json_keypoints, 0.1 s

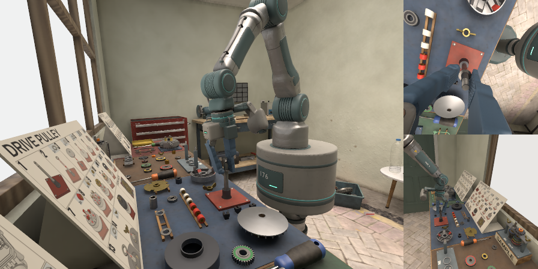R 465 134 101, -12 0 -99, -99 5 12, 24. Base. Camera 789 606 300, -44 -88 -16, -89 46 -5
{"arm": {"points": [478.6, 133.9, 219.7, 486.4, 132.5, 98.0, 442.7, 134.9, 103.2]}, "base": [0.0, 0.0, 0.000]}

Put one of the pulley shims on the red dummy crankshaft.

{"arm": {"points": [475.4, 133.0, 190.7, 482.6, 132.5, 69.5, 446.0, 134.5, 72.9]}, "base": [0.1, -0.1, 0.000]}
